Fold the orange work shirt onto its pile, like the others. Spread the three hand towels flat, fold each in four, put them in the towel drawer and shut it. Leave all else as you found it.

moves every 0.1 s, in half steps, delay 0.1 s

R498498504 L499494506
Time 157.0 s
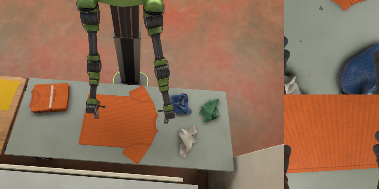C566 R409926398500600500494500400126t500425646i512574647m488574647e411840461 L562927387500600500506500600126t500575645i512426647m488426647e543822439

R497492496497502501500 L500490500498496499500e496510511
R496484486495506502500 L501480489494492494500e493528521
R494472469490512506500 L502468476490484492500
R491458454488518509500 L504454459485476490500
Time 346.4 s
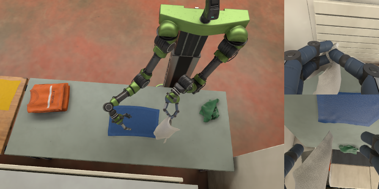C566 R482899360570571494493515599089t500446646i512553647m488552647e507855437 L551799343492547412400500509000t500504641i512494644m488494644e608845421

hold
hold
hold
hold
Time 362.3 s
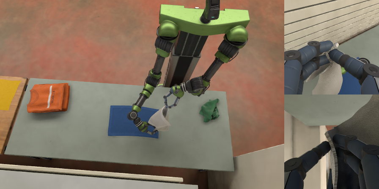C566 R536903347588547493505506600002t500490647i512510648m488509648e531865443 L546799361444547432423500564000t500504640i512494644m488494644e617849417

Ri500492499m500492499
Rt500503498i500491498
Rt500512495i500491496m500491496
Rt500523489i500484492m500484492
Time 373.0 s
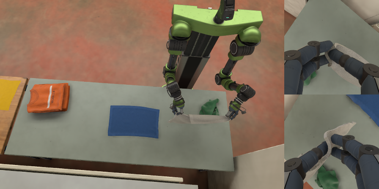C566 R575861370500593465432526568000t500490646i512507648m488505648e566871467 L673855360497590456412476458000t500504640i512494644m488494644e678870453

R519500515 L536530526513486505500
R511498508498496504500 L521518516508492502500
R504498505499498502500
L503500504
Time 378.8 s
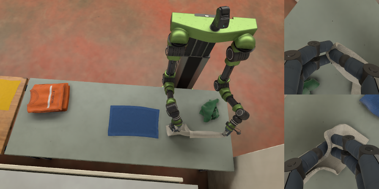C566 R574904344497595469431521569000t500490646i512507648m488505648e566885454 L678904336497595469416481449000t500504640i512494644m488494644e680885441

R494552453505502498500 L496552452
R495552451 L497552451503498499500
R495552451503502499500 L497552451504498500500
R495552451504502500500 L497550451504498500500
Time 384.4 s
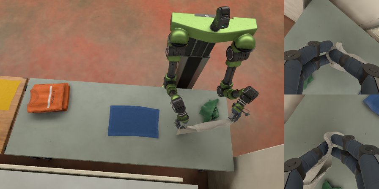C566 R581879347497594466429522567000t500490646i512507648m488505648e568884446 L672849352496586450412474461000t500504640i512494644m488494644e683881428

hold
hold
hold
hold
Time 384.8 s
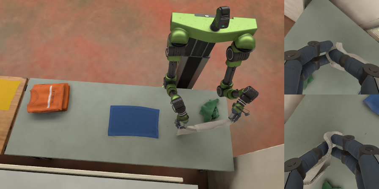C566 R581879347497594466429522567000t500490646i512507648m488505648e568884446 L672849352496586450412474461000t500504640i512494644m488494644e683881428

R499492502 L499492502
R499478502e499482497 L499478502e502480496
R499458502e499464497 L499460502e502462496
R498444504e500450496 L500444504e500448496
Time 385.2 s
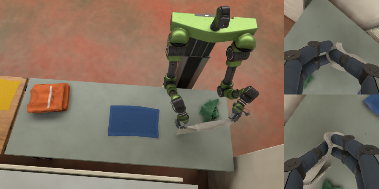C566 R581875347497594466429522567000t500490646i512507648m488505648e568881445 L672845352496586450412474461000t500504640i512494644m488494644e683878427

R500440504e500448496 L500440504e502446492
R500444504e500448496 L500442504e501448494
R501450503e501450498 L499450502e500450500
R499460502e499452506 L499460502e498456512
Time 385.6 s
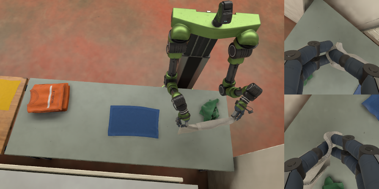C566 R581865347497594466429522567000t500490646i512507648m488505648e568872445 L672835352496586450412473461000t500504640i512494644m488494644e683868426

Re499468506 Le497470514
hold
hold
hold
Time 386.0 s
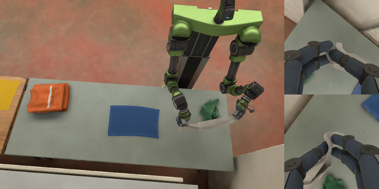C566 R581863347497594466429522567000t500490646i512507648m488505648e568868446 L672833353496586450412473461000t500504640i512494644m488494644e683865428

hold
hold
hold
hold
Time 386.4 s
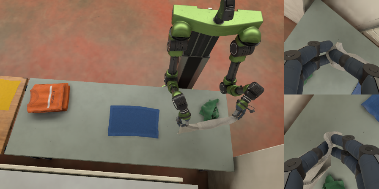C566 R581863347497594466429522567000t500490646i512507648m488505648e568868446 L672833352496586450412474461000t500504640i512494644m488494644e683865428

hold
hold
hold
hold
hold
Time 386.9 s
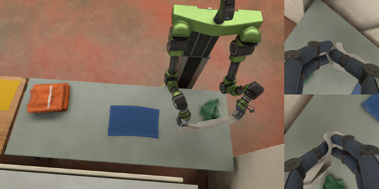C566 R581863347497594466429522567000t500490646i512507648m488505648e568868446 L672833352496586450412474461000t500504640i512494644m488494644e683865428

hold
hold
hold
hold
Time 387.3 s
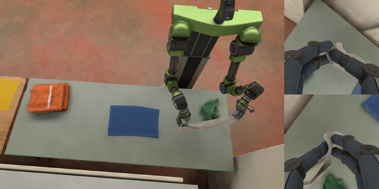C566 R581863347497594466429522567000t500490646i512507648m488505648e568868446 L672833352496586450412473461000t500504640i512494644m488494644e683865428

hold
hold
hold
hold
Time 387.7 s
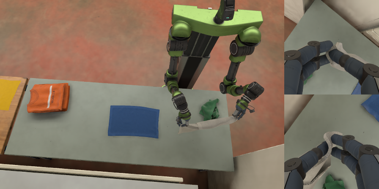C566 R581863347497594466429522567000t500490646i512507648m488505648e568868446 L672833352496586450412473461000t500504640i512494644m488494644e683865428

hold
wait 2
R504504500501500498500 L494492503496504500500
R508510498503500495500 L485484503489510499500
R515518493506500489500 L475476504479518497500
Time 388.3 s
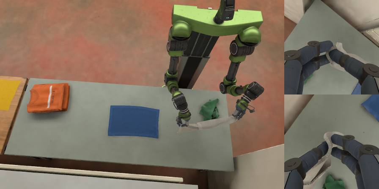C566 R582863347497594467429522567000t500490646i512507648m488505648e568868446 L672832352495586449411473463000t500504640i512494644m488494644e683865428

R519524490509502487500 L468470505472522496500
R520528488510502485500 L462466507471526495500
R522530489511502483500 L460464506469526494500
R523530487510504482500 L462468502471526495500
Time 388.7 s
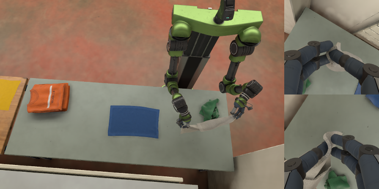C566 R585868345505596472432523569000t500490646i512507648m488505648e568867444 L666827353490577437407471480000t500504640i512494644m488494644e682866431

R522528489509502484500 L475478500480518496500
R515520493506502489500 L488488500
hold
hold
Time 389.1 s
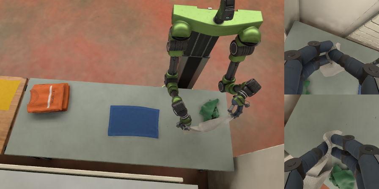C566 R589873343512597477435525572000t500490646i512507648m488505648e568867443 L662823352485570430404472492000t500504640i512494644m488494644e681866431

hold
hold
hold
hold
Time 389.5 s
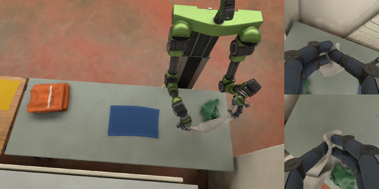C566 R589873343513597477435526572000t500490646i512507648m488505648e568867443 L662823352485570430404471493000t500504640i512494644m488494644e681866431

hold
hold
hold
hold
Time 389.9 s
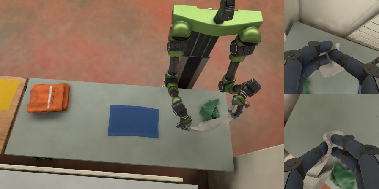C566 R589873343513596477435526572000t500490646i512507648m488505648e568867443 L662823352485570430404471492000t500504640i512494644m488494644e681866431

hold
hold
hold
hold
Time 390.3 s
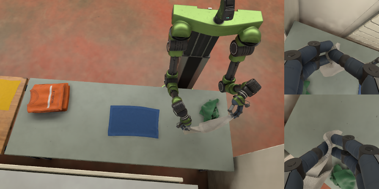C566 R589873343513596477435526572000t500490646i512507648m488505648e568867443 L662823352485570430404471492000t500504640i512494644m488494644e681866431

hold
hold
hold
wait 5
R503504499504500497500 L490494497496506500500
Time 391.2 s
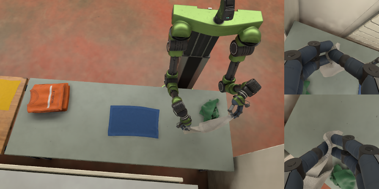C566 R589873343513596477435526572000t500490646i512507648m488505648e568867443 L662823352485570430404471492000t500504640i512494644m488494644e681866431

R507512495510502494500 L478486490490512497500
R514522492515504490500 L465478481483518493500
R518530487520504488500 L453472474476524489500
R519534485521504486500 L449468472474526488500
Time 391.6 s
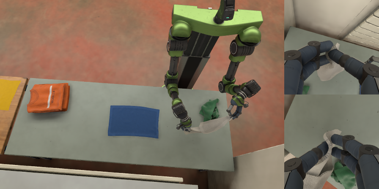C566 R591876341517597485438523575000t500490646i512507648m488505648e568866440 L656820349480564426403475504000t500504640i512494644m488494644e680865429

R520534484521504486500 L448468474473528487500
R521532486519504485500 L452468483474528490500
R523528487516504488500 L455468491473530492500
R522524489508502489500 L462470499474530497500
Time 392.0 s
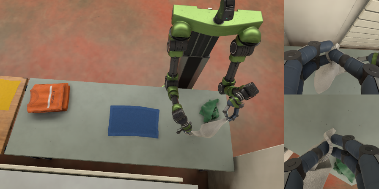C566 R595883338525597496441518579000t500490646i512507648m488505648e568864435 L647814344471553420404484524000t500504640i512494644m488494644e678864425

R522522489503502490500 L465470506475532500500
R519518490500500491500 L468472512476532503500
R520516488499500493500 L470472518475532504500
R520516488498500492500 L471472520475532504500
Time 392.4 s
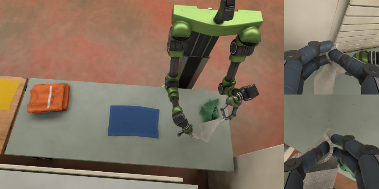C566 R599886336530595498442520579000t500490646i512507648m488505648e568863434 L641809346455540420411488545000t500504640i512494644m488494644e679864425

R520516488498500492500 L471472520475532504500
R519514490498500492500 L471474523476532503500m500514493
R520508488499500493500 L471476528476532503500
R520504484498498495500 L473478533477532504500
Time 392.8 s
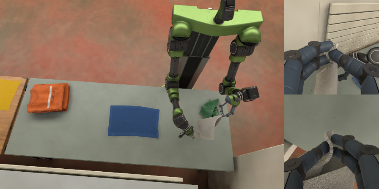C566 R603889334535594497444523579000t500490646i512507648m488505648e569863433 L635804350439527426422495563000t500504640i512494644m488494644e680863425

R522496480498494499500 L473480537482534504500
R525490475497490505500 L475484546487536502500i500514493
R527482471496486511500 L477486551495540502500
R526478469496484516500 L478488556498540499500
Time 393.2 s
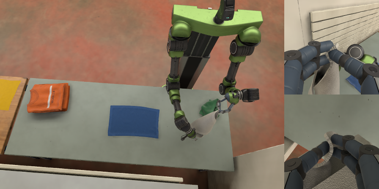C566 R607888329533594498439523576000t500490646i512507648m488505648e571860427 L630801357423520439438500578000t500504640i512494644m488494644e680863423

R527472467497482519500 L478490561500540500500
R526468464495482518500 L478490565500540500500
R525468466495482518500 L478490565500540500500
R522474473497484514500 L481492556500534500500
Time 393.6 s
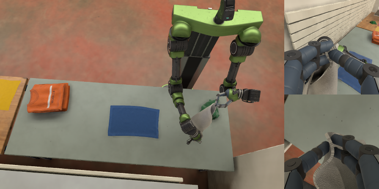C566 R612883322522597498429518568000t500490646i512507648m488505648e574855418 L626799368411520460459500591000t500503640i512494644m488494644e680862420

R516480479498488512500 L484494541500528500500
R508488489 L490496526
hold
hold
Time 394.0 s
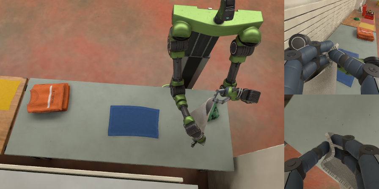C566 R614881319517599499424514564000t500490646i512507648m488505648e577851414 L624799374407520471470500595000t500503640i512494644m488494644e679861419

hold
hold
R499498502
hold
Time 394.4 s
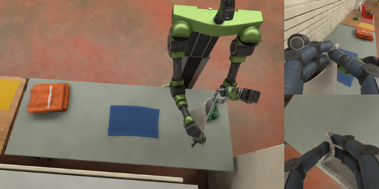C566 R614881319517599499424514564000t500490646i512507648m488505648e577851414 L624799374407520471470500595000t500503640i512494644m488494644e679861419

hold
hold
hold
hold
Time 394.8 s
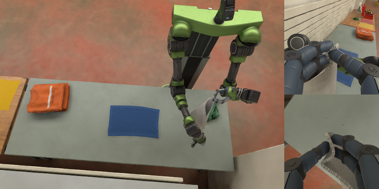C566 R614881319517598499424514564000t500490646i512507648m488505648e577851414 L624799374407520471470500595000t500503640i512494644m488494644e679861419

hold
hold
hold
hold
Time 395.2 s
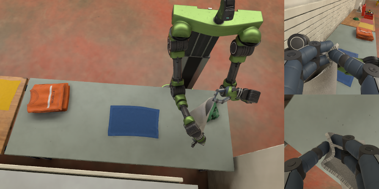C566 R614881319517598499424514564000t500490646i512507648m488505648e577851414 L624799374407520471470500595000t500503640i512494644m488494644e679861419

hold
hold
hold
hold
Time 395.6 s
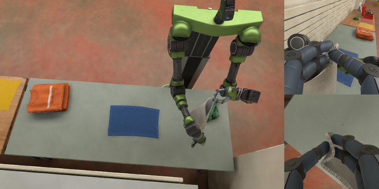C566 R614881319517598499424514564000t500490646i512507648m488505648e577851414 L624799374407520471470500595000t500503640i512494644m488494644e679861419

hold
hold
hold
hold
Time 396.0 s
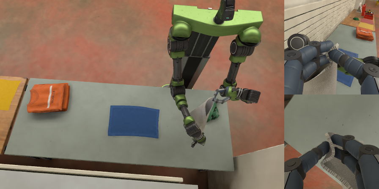C566 R614881319517598499424514564000t500490646i512507648m488505648e577851414 L624799374407520471470500595000t500503640i512494644m488494644e679861419

hold
hold
hold
hold
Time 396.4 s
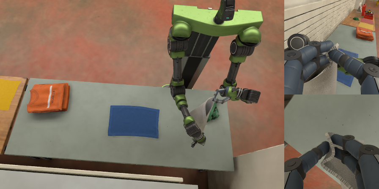C566 R614881319517598499424514564000t500490646i512507648m488505648e577851414 L624799374407520471470500595000t500503640i512494644m488494644e679861419

hold
hold
hold
hold
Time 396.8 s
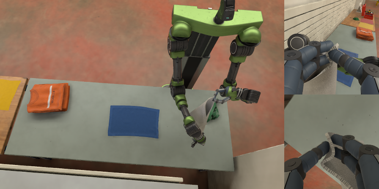C566 R614881319517598499424514564000t500490646i512507648m488505648e577851414 L624799374407520471470500595000t500503640i512494644m488494644e679861419

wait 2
R497490496496500503500 L502506496504496497500
R495478488493500505500 L507516492509490496500
R492464477487500507500 L513526484515482493500
R489454471484500509500 L518534480521474491500
R486448467480500512500 L521540475524470490500
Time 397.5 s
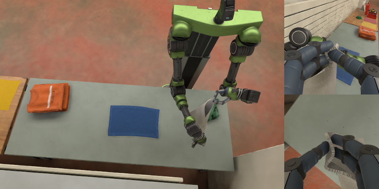C566 R613877316514599494424515563000t500490646i512507648m488505648e577850412 L626802371410525465463495593000t500503640i512494644m488494644e680862421

R483446468480502512500 L522542476524470490500
R479448475482502513500 L525542475524470490500
R477452480487502511500 L527544476524470490500
R473454487489502512500 L527544476524470490500
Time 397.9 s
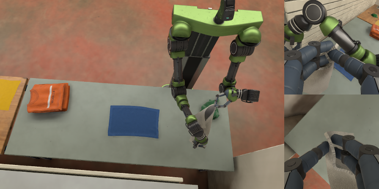C566 R610868310507598482423516562000t500490646i512507648m488505648e578848410 L631810366419536454446484583000t500503640i512494644m488494644e680864426

R470456493492502511500 L529544477525470491500
R469458499492502510500 L530544478524470493500
R468462501492502510500 L531544481524470493500
R468468505494502506500 L535546482523468492500
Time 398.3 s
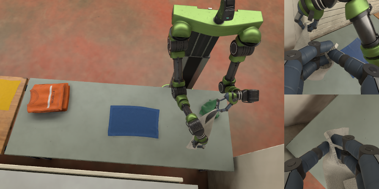C566 R604860308500597477423515562000t500490646i512507648m488505648e577847409 L636819361430548447431476568000t500504640i512494644m488494644e681866431

R467472510494502503500 L535544485523468492500
R467476514 L536544488524468493500
R467478518496502500500 L535542490524470493500
R466482525 L537544491523468495500
